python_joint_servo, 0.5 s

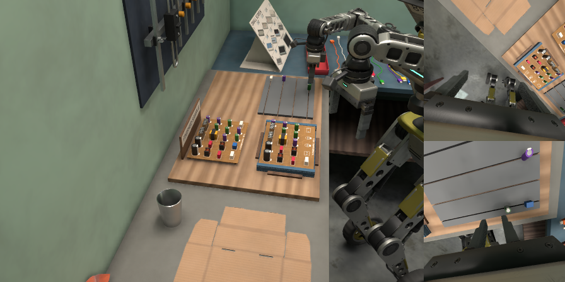R joints 110 110 -102 138 -89 100 -121, 232 -390 104, 0 1 -100, -52 -85 -1, 32. L joints 134 27 -119 70 -52 99 -144, 490 191 326, 0 0 -100, 0 -100 0, 110. Torso joints 342. Base. Camera 1054 882 905, -23 -76 -60, -95 32 -3
right.servo_j([1.923, 1.928, -1.775, 2.402, -1.550, 1.737, -2.107])
right.gripper.move(0.032)
left.servo_j([2.347, 0.478, -2.077, 1.226, -0.908, 1.721, -2.518])
left.gripper.move(0.110)
torso.move(0.342)
base.move(0.000, 0.000, 0.000)

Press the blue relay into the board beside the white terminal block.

right.servo_j([1.759, 2.192, -1.721, 2.263, -1.648, 1.644, -2.518])
left.servo_j([2.345, 0.479, -2.078, 1.231, -0.910, 1.717, -2.516])
torso.move(0.343)
